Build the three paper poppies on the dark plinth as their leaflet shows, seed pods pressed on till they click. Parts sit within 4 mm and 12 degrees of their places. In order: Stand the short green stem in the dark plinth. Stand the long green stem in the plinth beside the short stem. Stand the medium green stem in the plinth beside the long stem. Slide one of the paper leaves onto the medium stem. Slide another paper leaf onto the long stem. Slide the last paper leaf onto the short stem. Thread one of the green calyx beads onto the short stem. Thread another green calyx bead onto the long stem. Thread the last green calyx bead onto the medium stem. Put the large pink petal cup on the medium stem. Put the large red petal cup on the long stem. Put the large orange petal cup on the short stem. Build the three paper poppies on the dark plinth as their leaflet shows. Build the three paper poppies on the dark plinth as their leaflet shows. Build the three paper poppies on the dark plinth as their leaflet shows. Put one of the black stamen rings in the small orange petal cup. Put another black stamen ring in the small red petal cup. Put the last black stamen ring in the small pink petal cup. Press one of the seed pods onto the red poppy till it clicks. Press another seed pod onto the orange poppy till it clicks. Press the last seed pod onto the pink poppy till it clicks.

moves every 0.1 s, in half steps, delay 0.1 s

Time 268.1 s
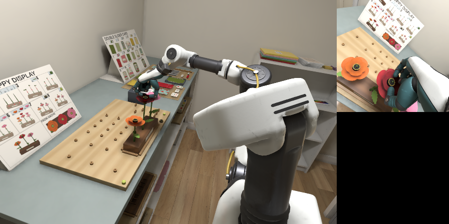C529 R490599453500600499402500519015t517526607i518567608m506544571r490541562l478541556e582556412

R502480496r500499501l501499501
R502452496m500500501
R502432496m500500502r500500502l500500501
R502448496m500500502r500500502l500500502
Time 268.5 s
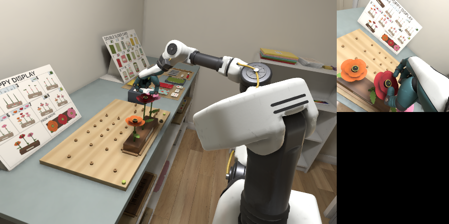C529 R490593453499600499402500519015t517526607i518567608m506544572r490540564l478540557e581554411

R502478496m500500502
hold
Rl501499501
hold
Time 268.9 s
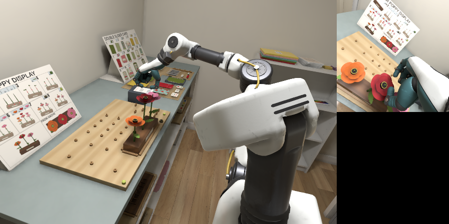C529 R490589453500600499402500519015t517526607i518567608m506544574r490540565l478540559e580551409

hold
R511498519502500505500i499501500
R522502546502500510500
R537510575502504514500t500499500
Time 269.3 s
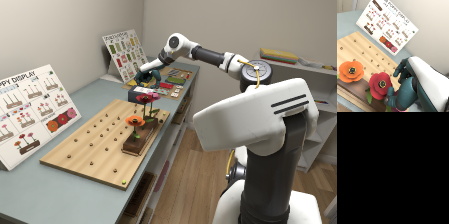C529 R491589456497600499402497519015t517526607i517568608m506544574r490540566l479539560e580552409

R542518593506506516500
R543530600507512514500
R542542598506516512500
R543558587502518505500
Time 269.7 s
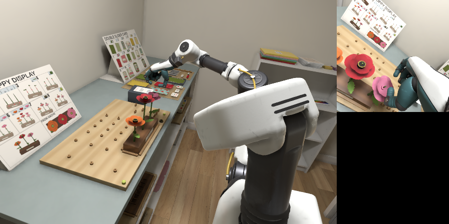C529 R499595476487599502404487525016t517525607i517568608m506544574r490540566l479539560e583562414

R544574574500516500500
R541592553498510495500
R535606532495504493500
R525612512495498491500
